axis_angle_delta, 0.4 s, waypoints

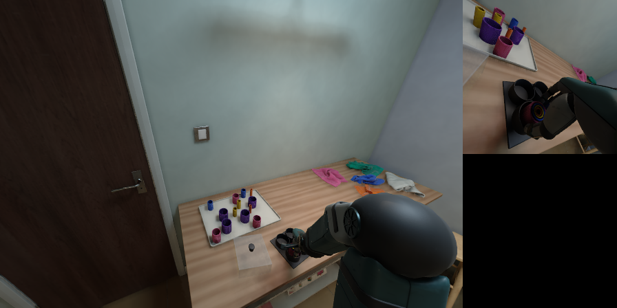R 481 -89 840, 2 -1 -100, 97 -24 2, 32, tips 15 15 124, 15 79 125, 6 44 65. Base. Camera 32 177 1530, 90 4 -44, 4 -100 0

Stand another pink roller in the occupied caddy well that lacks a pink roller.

position: 0.0 0.0 0.8; rotation: 0.78 -0.19 0.59 0.1; gripper: 3.4; thumb: 0.0 -0.2 0.0; index: 0.0 0.2 0.0; middle: 0.0 0.0 0.9
base: 0.0 0.0 0.0
